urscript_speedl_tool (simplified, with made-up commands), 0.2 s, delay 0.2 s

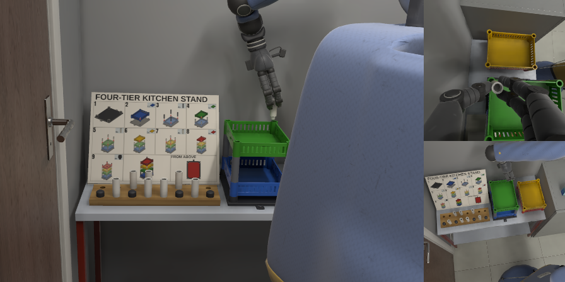R 216 374 1566, 34 94 -3, 7 -6 -100, 8, tips 0 -15 175, 15 17 177, -15 15 177. Camera 641, 2 31 95, 100 -5 0

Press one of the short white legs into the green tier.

speedl(in_tool([0.008, -0.011, 0.017, 0.00, 0.00, 0.00]), a=5)
rq_move(255)
set_thumb([0.000, 0.000, 0.000])
set_index([0.000, 0.000, 0.000])
set_middle([0.000, 0.000, 0.000])
